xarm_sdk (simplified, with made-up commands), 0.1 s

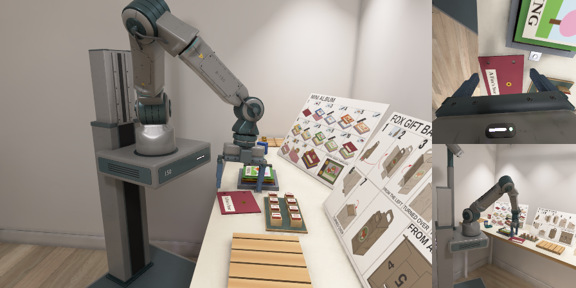R 445 -70 38, -5 -13 -99, 80 59 -12, 110. Base. Camera 791 -773 370, -50 83 -26, 86 52 0
arm.set_servo_cartesian([444.8, -70.0, 38.1, -173.0, 4.3, 127.2])
arm.set_gripper_position(850)
base.move(0.0, 0.0, 0.0)

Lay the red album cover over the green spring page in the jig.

arm.set_servo_cartesian([438.1, -70.6, 32.1, -178.5, 0.7, 125.5])
